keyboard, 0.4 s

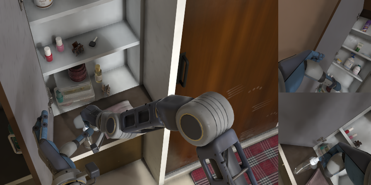R -153 1259 761, -17 97 17, -68 -24 70, 0, tips 17 37 68, 15 39 104, 5 36 63, -8 34 55. L -144 821 498, 28 13 95, 95 14 -30, 81, tips 13 10 103, 18 -89 104, 3 -89 105, -11 -90 102. Camera 1404, 1 82 58, 100 -1 0

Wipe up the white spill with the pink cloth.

R> d25 r9 w30 i2 e5 j2 index 1 -1 0
